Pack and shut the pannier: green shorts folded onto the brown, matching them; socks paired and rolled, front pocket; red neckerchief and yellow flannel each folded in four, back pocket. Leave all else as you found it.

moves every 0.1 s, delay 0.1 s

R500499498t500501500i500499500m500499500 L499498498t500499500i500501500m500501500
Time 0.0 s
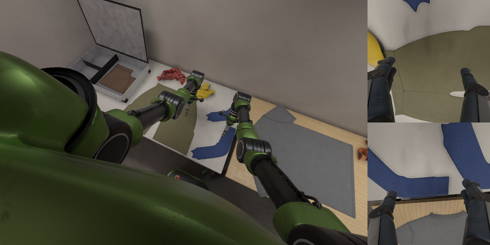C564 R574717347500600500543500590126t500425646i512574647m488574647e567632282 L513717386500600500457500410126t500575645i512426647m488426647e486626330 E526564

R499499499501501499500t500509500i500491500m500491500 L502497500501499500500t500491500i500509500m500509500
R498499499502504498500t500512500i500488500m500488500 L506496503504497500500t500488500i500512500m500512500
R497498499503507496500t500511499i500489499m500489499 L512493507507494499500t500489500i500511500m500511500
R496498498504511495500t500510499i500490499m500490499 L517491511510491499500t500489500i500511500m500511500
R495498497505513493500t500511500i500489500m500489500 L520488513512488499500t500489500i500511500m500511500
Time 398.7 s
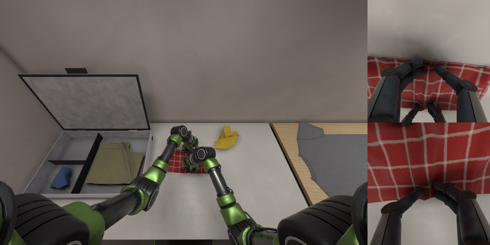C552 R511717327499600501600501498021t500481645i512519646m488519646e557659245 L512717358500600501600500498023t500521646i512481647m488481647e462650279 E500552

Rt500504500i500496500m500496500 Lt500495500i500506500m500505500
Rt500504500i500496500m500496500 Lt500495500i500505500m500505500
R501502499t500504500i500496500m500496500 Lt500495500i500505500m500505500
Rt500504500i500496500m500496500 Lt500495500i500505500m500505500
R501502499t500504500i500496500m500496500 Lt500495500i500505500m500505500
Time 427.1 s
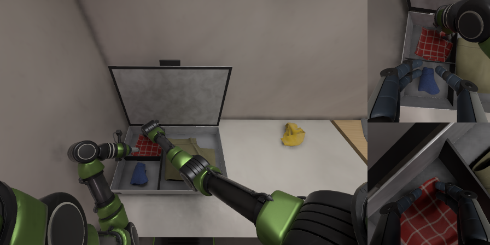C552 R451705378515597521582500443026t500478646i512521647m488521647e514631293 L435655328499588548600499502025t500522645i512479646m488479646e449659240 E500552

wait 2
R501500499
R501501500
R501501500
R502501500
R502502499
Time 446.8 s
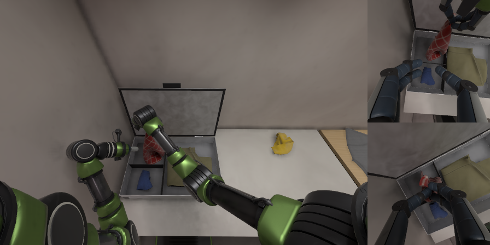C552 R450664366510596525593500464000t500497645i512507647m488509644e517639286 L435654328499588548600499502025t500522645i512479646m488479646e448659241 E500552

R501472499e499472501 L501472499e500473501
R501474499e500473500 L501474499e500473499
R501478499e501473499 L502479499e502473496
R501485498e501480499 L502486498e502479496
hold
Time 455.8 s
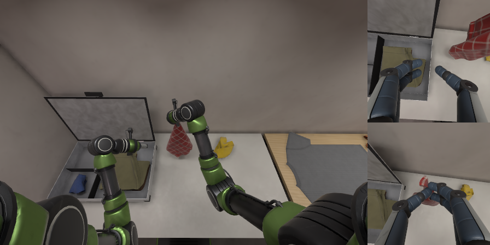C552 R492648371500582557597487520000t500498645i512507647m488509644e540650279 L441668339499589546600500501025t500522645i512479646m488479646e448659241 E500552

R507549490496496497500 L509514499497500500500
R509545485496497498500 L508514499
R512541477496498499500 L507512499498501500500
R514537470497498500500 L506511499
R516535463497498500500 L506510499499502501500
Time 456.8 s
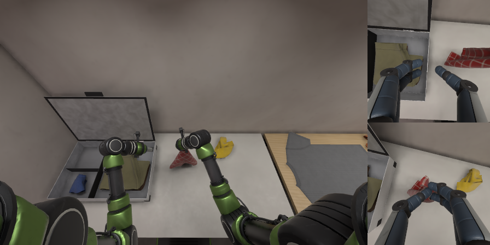C552 R502682350499588548595485528000t500498645i512507647m488509644e552658255 L446678340499591541600501498025t500522645i512479646m488479646e448659239 E500552

R516536463496500500500 L506510499499502501500
R516536464496500500500 L506510499
R516536463496500500500 L506511499499502501500
R515535463496500500500 L506511499499502500500
R515535463496500500500 L506511499499502500500
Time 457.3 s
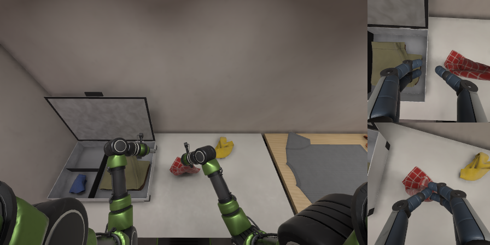C552 R509699333499590543595487529000t500498645i512507647m488509644e561658236 L448683340499592539600503496025t500522645i512479646m488479646e448659238 E500552

R515535463 L506511499499502500500
R515535464497500500500 L506512499499502501500
R516535463496500500500 L507512499
R516535463496500500500 L507513499499502501500
R516536463496500500500 L508513499499502501500
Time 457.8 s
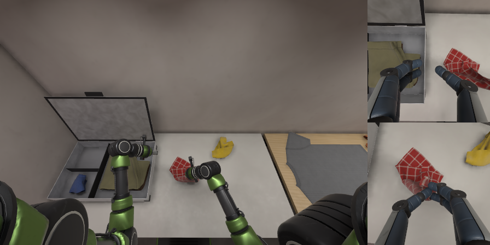C552 R515712320499592538595488530000t500498645i512507647m488509644e565657226 L450688340500593538600503494025t500522645i512479646m488479646e448659238 E500552

R515535464496500500500 L508513499498502501500
R515536463495500500500 L509513499498502501500
R515535463495500500500 L509513499
R516536463495500500500 L510514499499502500500
R516534463496500500500 L511516499499502500500
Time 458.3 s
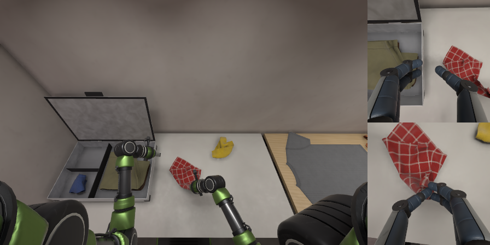C552 R521727306499595533595490530000t500498645i512507647m488509644e569653215 L454693340499593536599504491025t500522645i512479646m488479646e448659238 E500552

R516533462495500500500 L511516499498503501500
R517531460495500500500 L511518500498503501500
R516529460495500500500 L511518500498503501500
R516526462495500500500 L510519499498502501500
R514522465495500500500 L509518499498502501500
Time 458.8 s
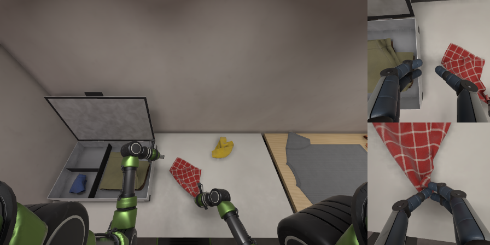C552 R529741288499597525595493531000t500498645i512507647m488509644e570649205 L459702340499594533599505487025t500522645i512479646m488479646e447659239 E500552

R511517472496500500500 L507515499498502500500
R508512478497500500500 L506511499
R505507487498500500500 L504506500499501500500
L502503500
hold
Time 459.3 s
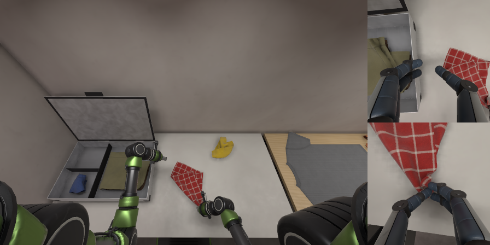C552 R532746280499598521595494531000t500498645i512507647m488509644e569648202 L461706340500595531599505485025t500522645i512479646m488479646e447659240 E500552

R500500499
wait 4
R500500500
L499500499
hold
R499500500
hold
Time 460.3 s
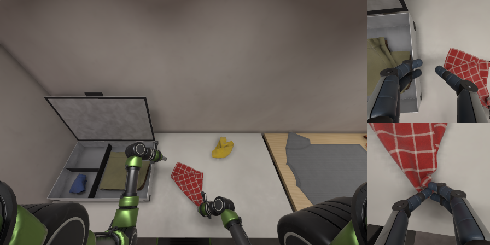C552 R532747280499598521595494531000t500498645i512507647m488509644e569648202 L461706340500595531599505485025t500522645i512479646m488479646e447659240 E500552

hold
hold
L506502499499503501500m500501500
L512506499498506501500
L521510499497510502500
L527514498496514503500
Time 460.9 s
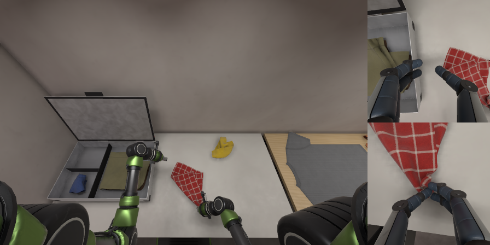C552 R532747280499598521595494531000t500498645i512507647m488509644e569648202 L463708340500596530598506481025t500522645i512479646m488479646e447659241 E500552

L532516497495517504500
L535518496494519505500
L536519496494519505500
L537519496493520505500
L536519496493520504500
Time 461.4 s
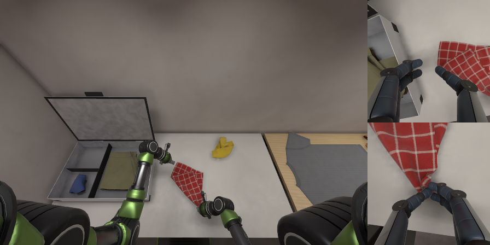C552 R532747280499598521595494531000t500498645i512507647m488509644e569648202 L476715339500597522590510457025t500522645i512479646m488480646e448659250 E500552

L536518496493520503500
L534518495493520502500
R500500499 L534518494493520502500
L533518494493520501500
L533518494492520501500
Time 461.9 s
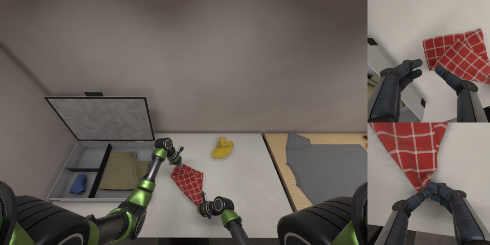C552 R532747280499598521595494531000t500498645i512507647m488509644e569648202 L491723337500599512574508433025t500522645i512479646m488480646e453657261 E500552

L533519495492520501500
L533520494493520501500
L533522494494519501500
L532524494495518501500
L530525494497516501500
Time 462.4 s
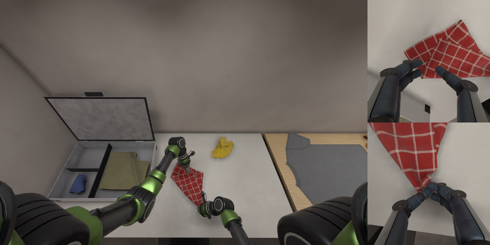C552 R532747280499598521595494531000t500498645i512507647m488509644e569648202 L503730335501600503554502416025t500522645i512479646m488480646e459653272 E500552

L527525494499514500500
L522522495500511500500
L516517496500508500500
L510510497
L504505498
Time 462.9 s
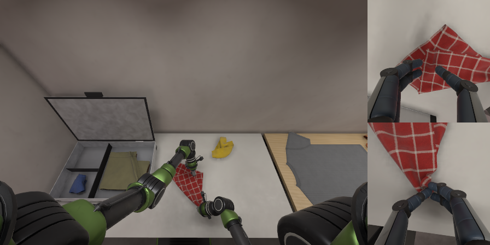C552 R532747280499598521595494531000t500498645i512507647m488509644e568648202 L514740333500600500537500407025t500522645i512479646m488480646e468648282 E500552

hold
hold
hold
hold
R500504499e500505500 L499504499e500505500
R500511499e500512500 L499511499e500512500
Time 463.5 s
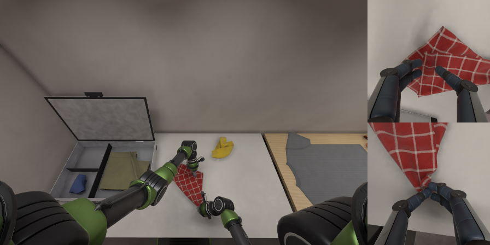C552 R532747280499598521595494531000t500498645i512507647m488509644e569648202 L515742333500600500535500407025t500522645i512479646m488480646e470646283 E500552

R500518499e500519500 L499518499e500518500
R499518500e501519500 L500517499e500519500
L500511499e500513500
hold
hold
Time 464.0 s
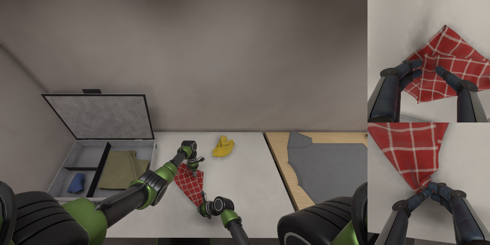C552 R532747280499598521595494531000t500498645i512507647m488509644e568648202 L515742333500600500536500407025t500522645i512479646m488480646e470646283 E500552

L499500499
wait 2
R500500499 L500500499
L502501498
L503503496
L504504496
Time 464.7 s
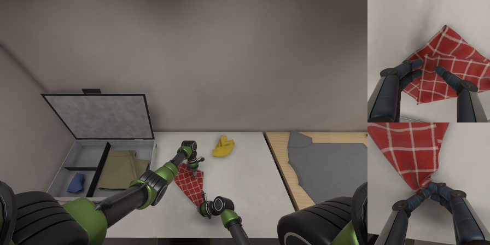C552 R532747280499598521595494531000t500498645i512507647m488509644e568648202 L515742333500600500536500407025t500522645i512479646m488480646e470646283 E500552

L504505496
L504505496
L503506497500500499500
L502506497
L501506498
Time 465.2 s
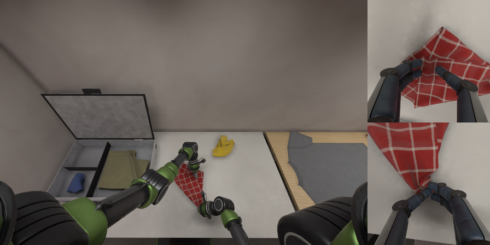C552 R532747280499598521595494531000t500498645i512507647m488509644e568648202 L517744332500600500535500407025t500522645i512479646m488480646e472645284 E500552

L500506497
L500506498
L500505499
hold
hold
